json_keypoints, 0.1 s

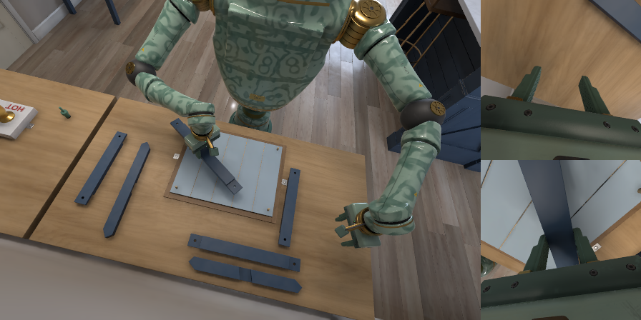R 384 -143 83, 1 -1 -100, 81 -58 1, 40. L 564 352 129, 1 0 -100, -96 -26 -1, 62. Base. Camera 754 0 794, -46 -1 -89, -21 97 10
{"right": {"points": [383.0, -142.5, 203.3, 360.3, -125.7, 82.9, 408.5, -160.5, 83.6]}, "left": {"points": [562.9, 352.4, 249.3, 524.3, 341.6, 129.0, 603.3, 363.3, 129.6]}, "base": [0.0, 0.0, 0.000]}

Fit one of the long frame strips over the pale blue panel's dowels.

{"right": {"points": [336.6, -101.8, 202.7, 316.5, -94.0, 82.6, 357.3, -110.7, 82.8]}, "left": {"points": [562.9, 352.5, 249.2, 524.4, 341.7, 128.9, 603.4, 363.4, 129.5]}}
